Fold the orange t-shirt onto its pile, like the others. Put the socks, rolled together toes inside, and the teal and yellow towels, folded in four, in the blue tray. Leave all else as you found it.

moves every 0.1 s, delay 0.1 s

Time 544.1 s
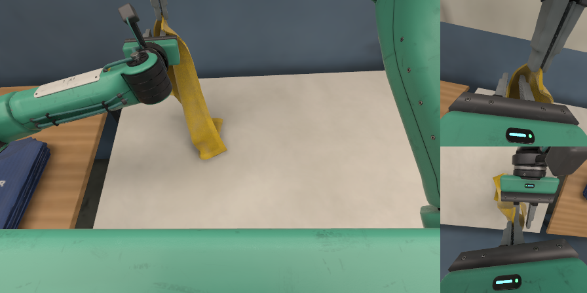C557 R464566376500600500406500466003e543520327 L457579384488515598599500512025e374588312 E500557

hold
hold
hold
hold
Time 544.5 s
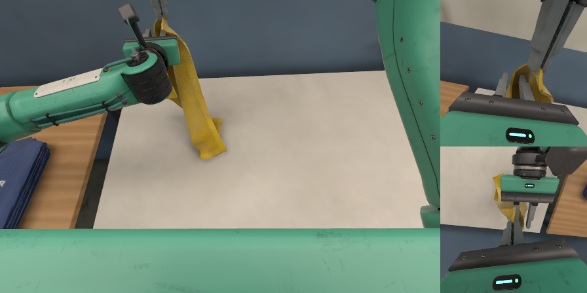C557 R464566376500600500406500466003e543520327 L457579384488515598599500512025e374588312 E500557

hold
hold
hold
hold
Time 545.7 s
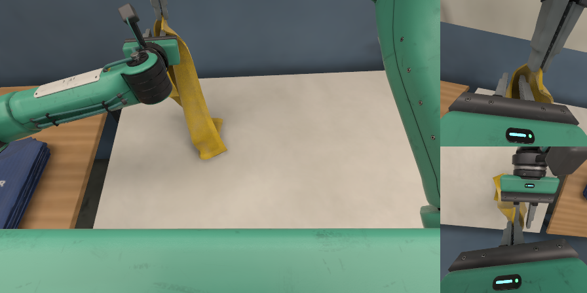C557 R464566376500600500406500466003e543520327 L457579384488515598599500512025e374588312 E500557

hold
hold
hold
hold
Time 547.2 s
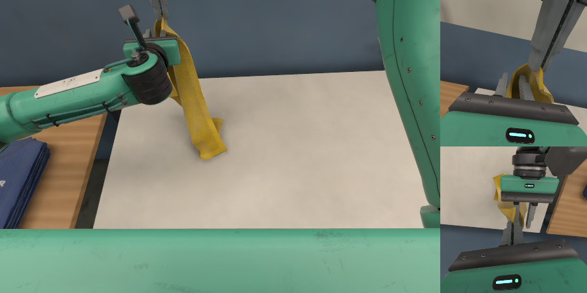C557 R464566376500600500406500466003e543520327 L457581384488515598599500512025e374589312 E500557

L500521502
L500522502
L500522502
L500520501501500501500
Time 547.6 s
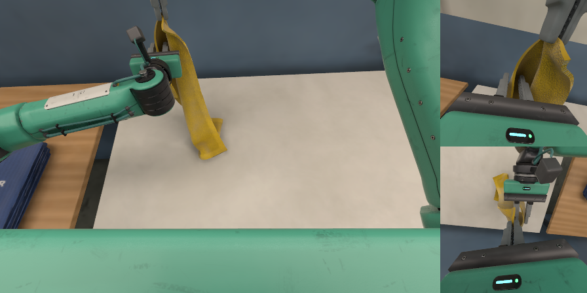C557 R464566376500600500406500466003e543520327 L456591385488515598599500512022e373593309 E500557

L500519499e500507496
L500518498502500500500e500507496
L500518498502500500500e499508495
L500518498502500501500
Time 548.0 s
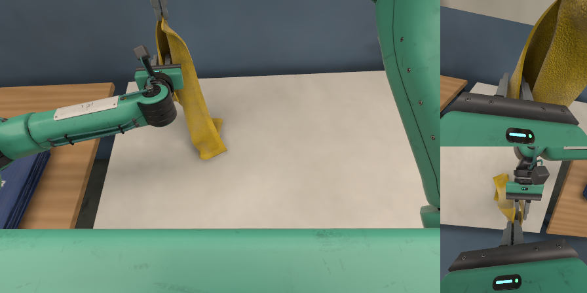C557 R464566376500600500406500466003e543520327 L456600386488513598599500512022e373597307 E500557

L501518499502500501500
L501518499502500500500
L501517498502500500500
L500518498e501506497
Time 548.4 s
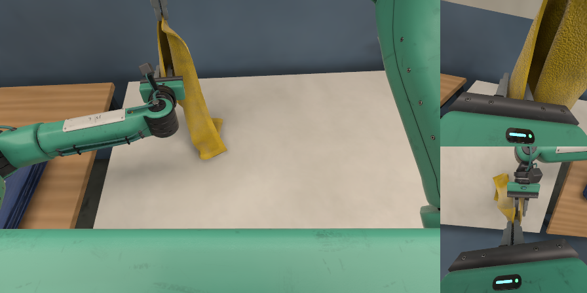C557 R464566376500600500406500466003e543520327 L456608386488510599599500512022e373601305 E500557

L500517498502500501500
L501510498
hold
hold
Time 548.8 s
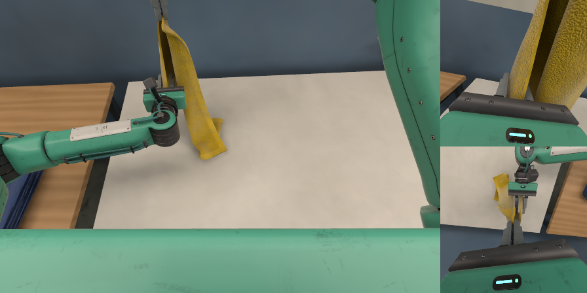C557 R464566376500600500406500466003e543520327 L455615385488508599599500512022e373604303 E500557

hold
hold
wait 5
L500500494500502500497
L500501489500503500495
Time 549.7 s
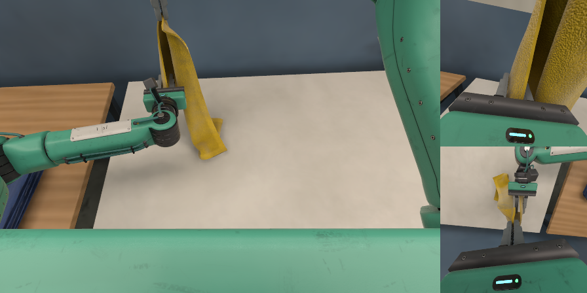C557 R464566376500600500406500466003e543520327 L455615385488508599599500512021e373604303 E500557

L500501486500504500500
L500501486500504500497
L500501486500504500500
L500501487500504500500
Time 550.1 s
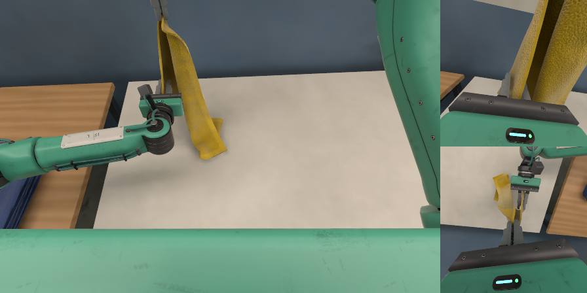C557 R464566376500600500406500466003e543520328 L455616380494508599600500506014e370604300 E500557

L500501487500504500500e491495494
L500501487500504500500
L501500492
hold
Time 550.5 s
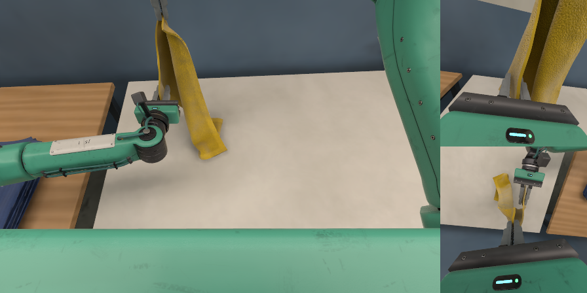C557 R464566377500600500406500466003e543520328 L454617375500508600600500500014e365602296 E500557

L501499499
hold
hold
hold
hold
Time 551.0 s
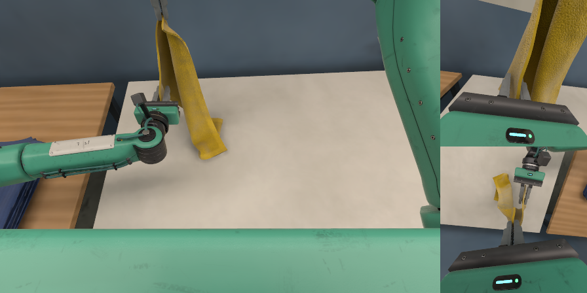C557 R464566377500600500406500466003e543520328 L454617374500508600600500500014e365602296 E500557

hold
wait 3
L501498494502501500503
L500496488503502500505
L500496485504502500500
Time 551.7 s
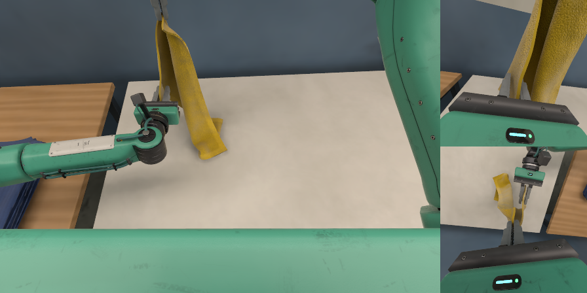C557 R464566377500600500406500466003e543520327 L454617374500507600600500500017e365602295 E500557

L501496485504502500500
L501496486504502501500
L500496487503502501500
L501498492502502500500
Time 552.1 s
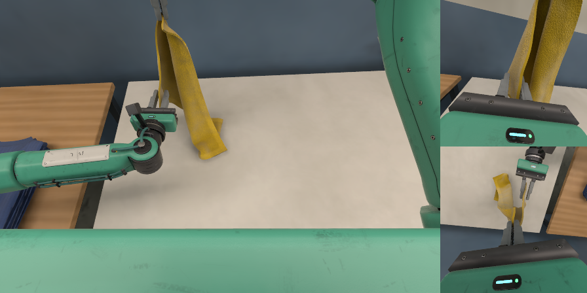C557 R464566377500600500406500466003e543520328 L454615368503502600600500497019e362603292 E500557

L501499497501501500503
L501499499
hold
hold
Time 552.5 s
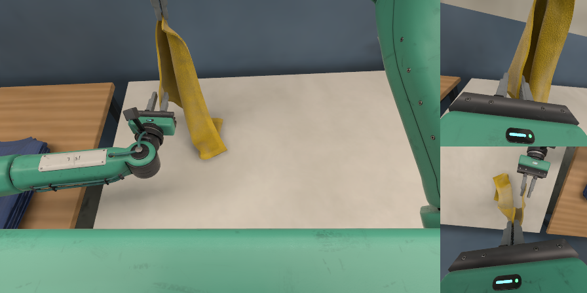C557 R464566377500600500406500466003e543520328 L454615366505500600600500495022e361603291 E500557

hold
hold
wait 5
L501499497495500500500e499493504
L501499496490500500497
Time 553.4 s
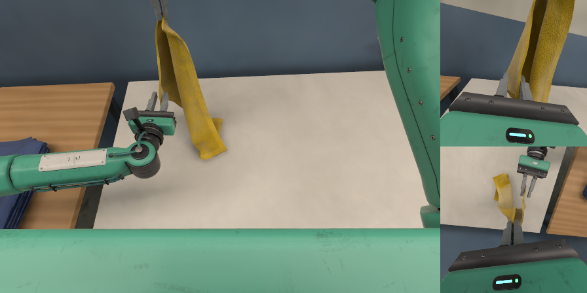C557 R464566377500600500406500466003e543520328 L454615366505500600600500495022e361603291 E500557

L501498495488500500497
L501499495487500501500
L501499495487500501500
L501499496487500501500
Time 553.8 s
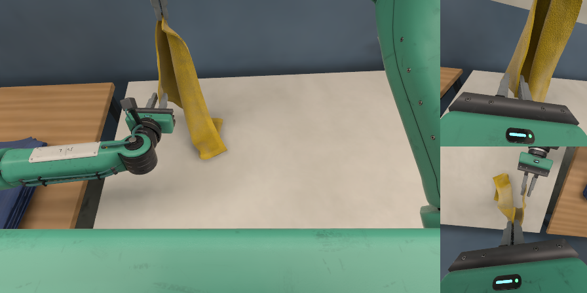C557 R464566377500600500406500466003e543520328 L454615364505517598600500495019e360599292 E500557

L501499495487500500500
L501498495489500500500
L502498496493500500500
hold
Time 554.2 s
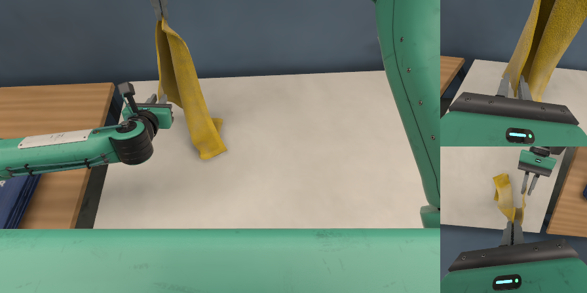C557 R464566377500600500406500466003e543520328 L454615363505535594600500495019e360595294 E500557

L501499499
hold
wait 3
L501499499500500501494
hold
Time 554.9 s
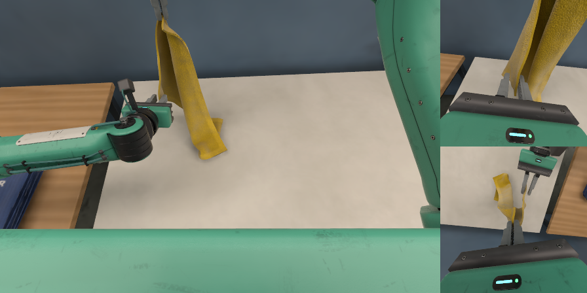C557 R464566377500600500406500466003e543520328 L454615363505537593600500495019e360595295 E500557

hold
hold
L501499499500500500495
hold
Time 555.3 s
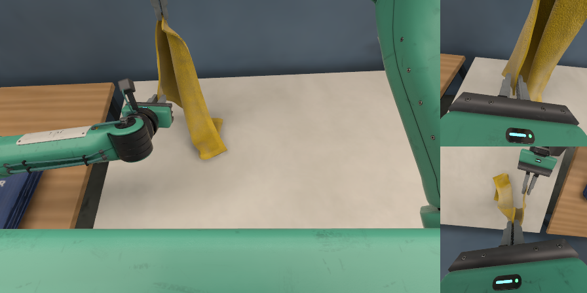C557 R464566377500600500406500466003e543520328 L454615363505537593600500495013e360595295 E500557

hold
hold
L501499499500500500495
hold
hold
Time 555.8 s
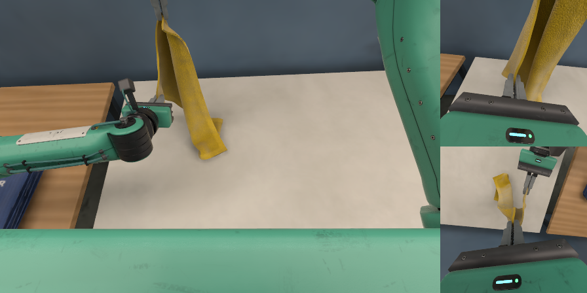C557 R464566377500600500406500466003e543520328 L454615363505537593600500495003e360595295 E500557

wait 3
R507495500501496500500 L503491501498505501500e496487501
R513492503503492500500 L505484502495510503500e491477501
R516491504503491499500 L506481502494512503500e489474499
R515491503503491499500 L507481501494512503500
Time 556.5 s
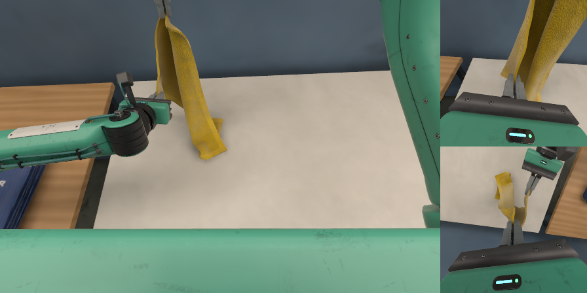C557 R466565377500600502408501461003e546519327 L455612363510541591599502488003e358590295 E500557

R514491503503491499500 L506482501493513503500
R514491503503491499500 L505483500493513503500
R515491503503490499500 L504484500494513503500
R515491504503490499500 L503485500494513503500
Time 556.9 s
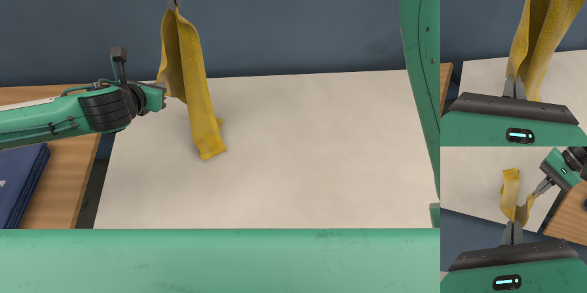C557 R472562379502600506414505449003e550517327 L457605364524550583595504470003e354580294 E500557

R515492504503491499500 L503485499494512503500
R515492503503491499500 L503484499494512503500
R515491503503490499500 L503484499493513503500
R515491504503490500500 L503483500493513503500
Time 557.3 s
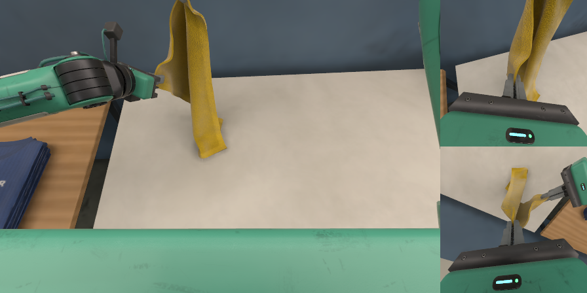C557 R478558381502599511423508437003e556515327 L458599364536559572588505452003e351571292 E500557

R514491503503491500500 L503482499494512503500
R515491503503491499500 L503482499494512503500
R514491503503490499500 L503482499494513503500e502483504
R514491504503490499500e510497498 L503481500494513503500
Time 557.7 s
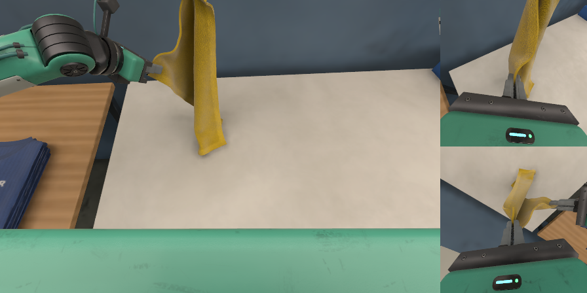C557 R484555383501599515433512427003e562514326 L458592365545567559577504437003e350564292 E500557

R515491503503491499500e510496498 L504480500493513504500
R515491503503491499500e511497498 L504480500494512504500
R517493504503491498500 L503482505498510507500
R518494504504491498500 L501482511502508511500
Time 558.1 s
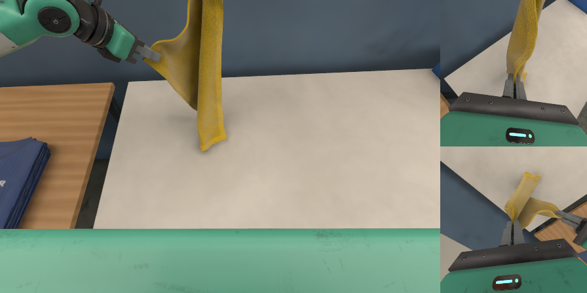C557 R490552386500598520444517419003e567512325 L459584365551575543564501423003e352557295 E500557

R518495504505492497500 L501482513503506512500
R519495504505492497500 L502482514504506513500
R518495504505492497500 L503481515504506513500
R518495504505492497500 L503480515504506513500
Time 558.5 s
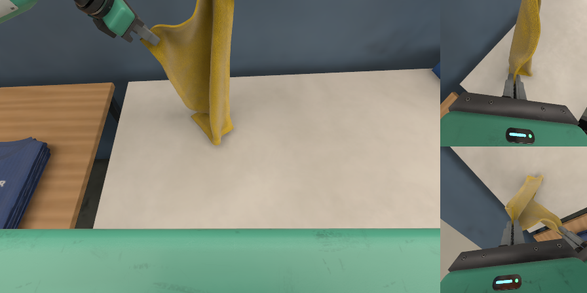C557 R497549388502596526456524414003e574511323 L459576371542581541554514417003e358552302 E500557

R518495505506492497500 L504480516504506513500
R519495504506493497500 L505479516505506512500
R519495504505493497500 L506478516505506512500
R518495504505492497500 L507478516504506513500
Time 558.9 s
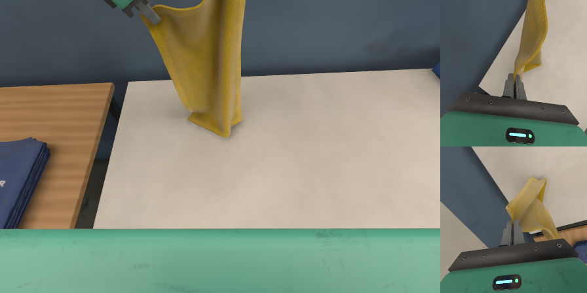C557 R504548390503594534467533412003e580511321 L460568379531585542542528414003e366544309 E500557

R518495504505492497500 L509479517504507513500
R518495504505492497500 L510478517505507512500
R518494504505492497500 L511478516505506512500e526479513
R517494504505492497500 L511479515504506513500
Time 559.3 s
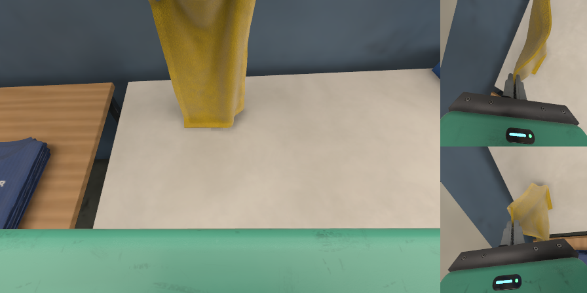C557 R512546393503591541480541411003e587511319 L463559386519587545527540412003e376537316 E500557

R517495504505492497500 L510479515504506513500
R517495504505492497500 L509480515505506512500
R518495504505492497500 L506480515505506512500
R516495504505492497500 L504481514504506512500
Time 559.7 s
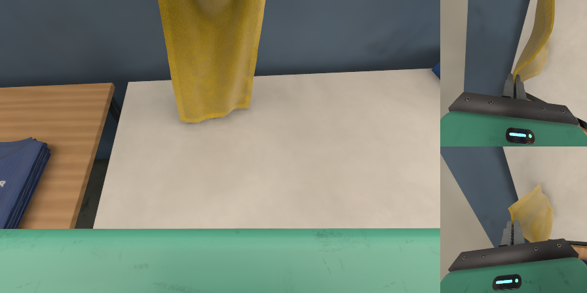C557 R519544395501588548492548413003e594511317 L468551394507587549511548413003e387528320 E500557

R509496502 L502488508502504508500
R503498499
L499499499501500500500
hold
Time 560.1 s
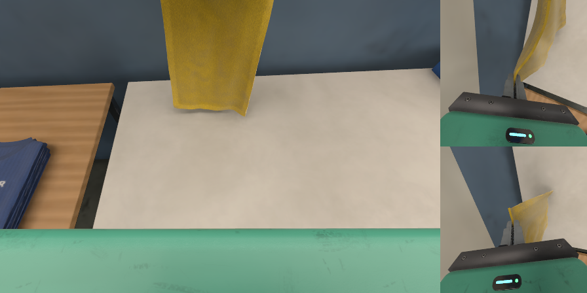C557 R523543396500585552500552415003e598512315 L469546398499586552500552414003e392524322 E500557

hold
R500499499501500500500 L500499498
hold
hold
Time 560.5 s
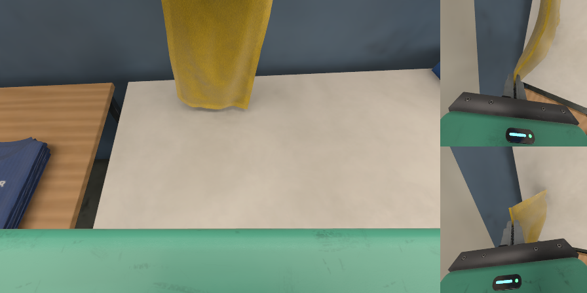C557 R523543396500585552500552415003e599512315 L469546398500585552500552415003e392524322 E500557

hold
hold
hold
hold
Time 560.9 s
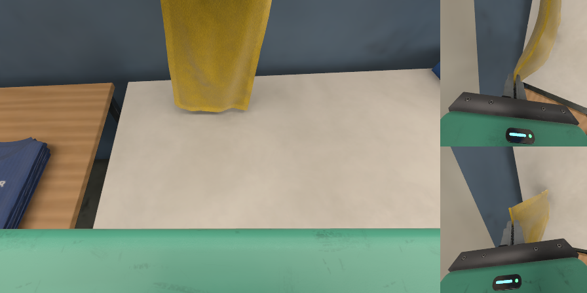C557 R523543396500585553500553415003e599512315 L469546398500585552500552415003e392524322 E500557

hold
hold
hold
hold
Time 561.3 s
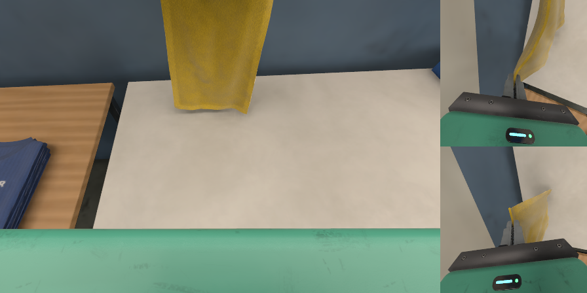C557 R523543396500585553500553415003e599512315 L469546398500585552500552415003e392524322 E500557

hold
hold
hold
hold
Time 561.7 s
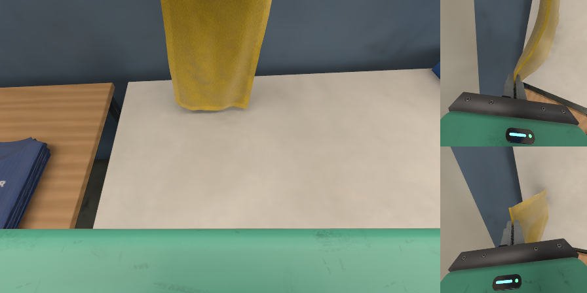C557 R523543396500585553500553415003e599512315 L469546398500585552500552415003e392524322 E500557

hold
hold
hold
hold
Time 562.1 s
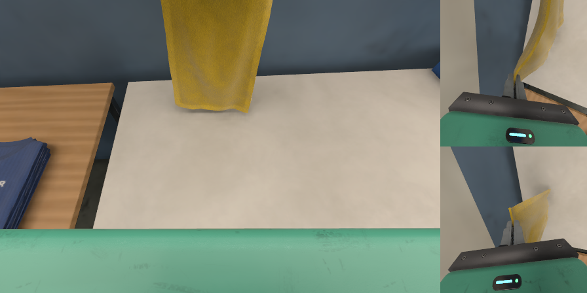C557 R523543396500585553500553415003e599512315 L469546398500585552500552415003e392524322 E500557

hold
hold
hold
hold
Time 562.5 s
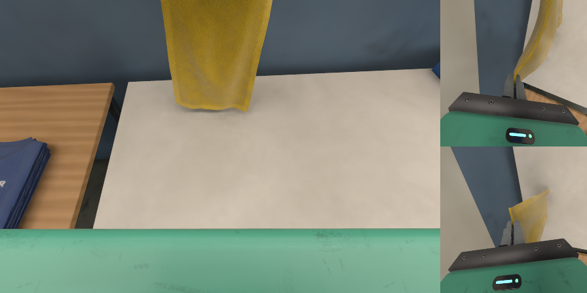C557 R523543396500585553500553415003e599512315 L469546398500585552500552415003e392524322 E500557

hold
hold
R500500497 L500500497
R501503489499500500500 L500504489
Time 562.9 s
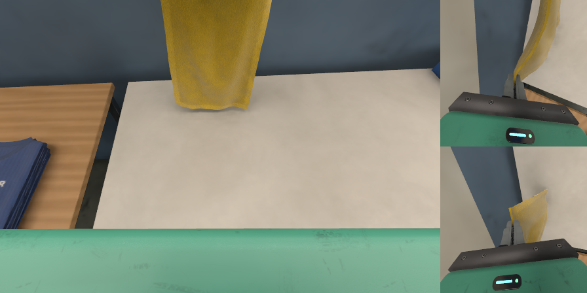C557 R523543396500585553500553415003e599512315 L469546398500585552500552415003e392524322 E500557

R501507480498500500500 L501509481499501500500
R500508475498500500500e508499495 L501511477497501500500
R500509475498500500500 L500511476497500500500
R500509475498500500500 L500511476498500500500e492502496
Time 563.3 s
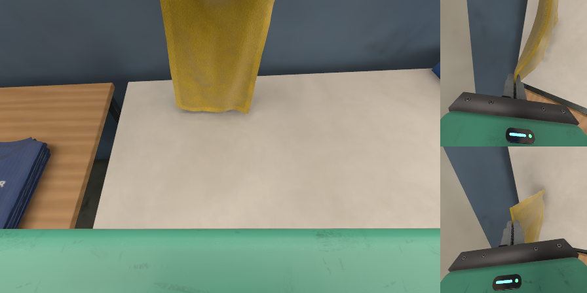C557 R523546390500586551500551414003e602512313 L469549392500586550500550414003e389526321 E500557

R500510476497500500500 L500512477498500500500
R501511476496500500500 L500513476497500500500
R500513476496499500500 L501514476496500500500
R500515476496499500500 L500515476495500501500
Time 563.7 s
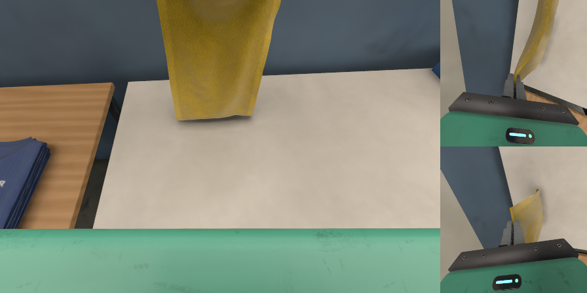C557 R523551380500588547500547412003e605512311 L469555382500588548500548412003e385527319 E500557

R500515475496500500500 L500515475495501501500
R500514475496500500500 L501515475496501500500
R500514476496500500500 L500515475496500500500e494504498
R501514476496500500500 L500515475496500500500
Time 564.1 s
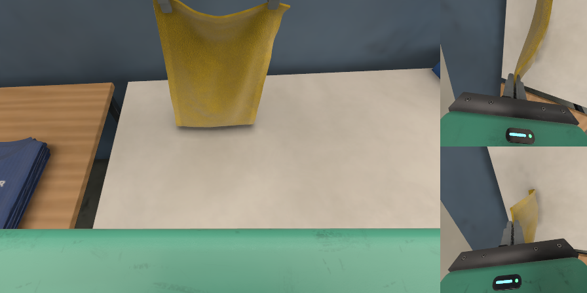C557 R523558370500591542500542409003e609514310 L469562372500591542500542409003e382529318 E500557

R501515476496500500500e504503499 L501514475495500500500
R500515475495500499500e503502499 L501515475495500500500
R500515476495500499500e502503500 L500515476496500500500
R500516477495500500500e503505501 L500517476495500500500
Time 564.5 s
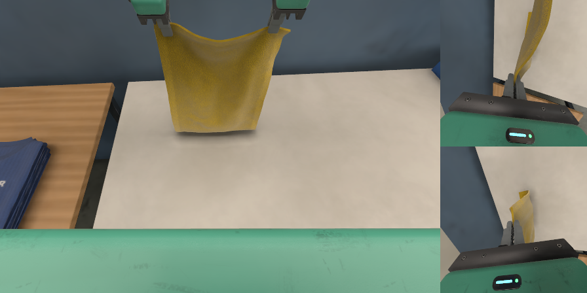C557 R523565360500593536500536407003e611515309 L469569361500593537500537407003e380531317 E500557

R500517478495500500500 L500518477494500500500
R501518478495500500500 L501519478494500500500
R501519478494500500500 L501519478494500500500
R500519478494500500500 L500519477494500500500
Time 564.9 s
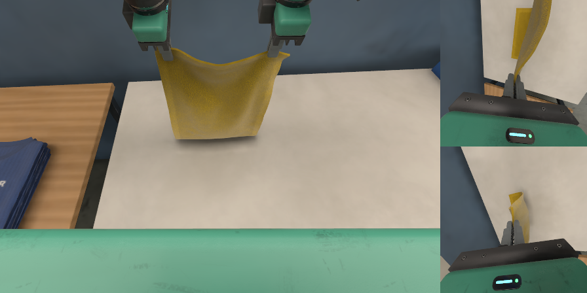C557 R523572351500595530500530405003e613518310 L469577352500596530500530404003e378534317 E500557

R500519478495500500500 L500519477495501500500
R500518478495500500500 L500519477495500500500
R500518478494500500500 L500519477494500500500
R500518478494500500500 L500519478494500500500e499509501
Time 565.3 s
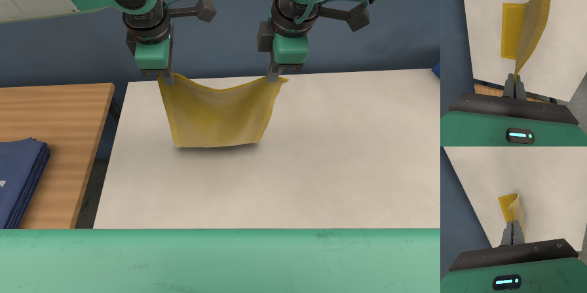C557 R523581342500598522500522402003e614521310 L469585343500597522500522403003e377539318 E500557

R500519479494500500500e500506503 L501519478494500500500e499508501
R500520479494500500500 L501520478494500500500e500510502
R500521479494500500500 L500521479493500500500e499512502
R500522480493500500500 L500522479493500500500
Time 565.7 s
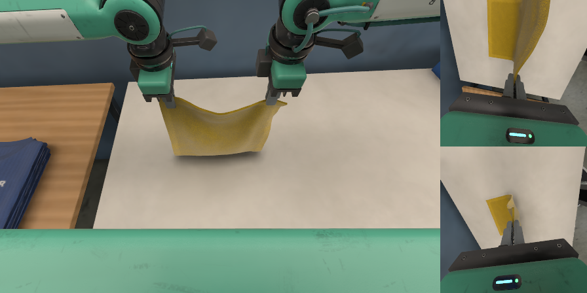C557 R523590333500599513500513401003e614524312 L469594333500599514500514401003e376542318 E500557

R500522481493500500500 L501523479493500500500
R500522480493500500500 L501523479493500500500
R501522480493500500500 L500522479493500500500
R501522480494500500500 L500522479493500499500
